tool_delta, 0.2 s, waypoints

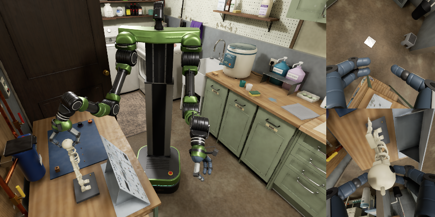R -470 694 683, 12 95 -29, 96 -4 26, 44, tips 0 -30 132, 12 31 134, -12 32 135. L 198 702 512, 28 85 -45, -55 -24 -80, 40, tips 0 29 129, 12 -28 131, -12 -28 130. Base. Camera 1069, 1 55 83, 100 -2 0

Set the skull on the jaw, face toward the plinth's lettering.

R502500505501500501486t500512496i500488496m500490497 L500500500500499500499t500500500i500500500m500500500 B500500500
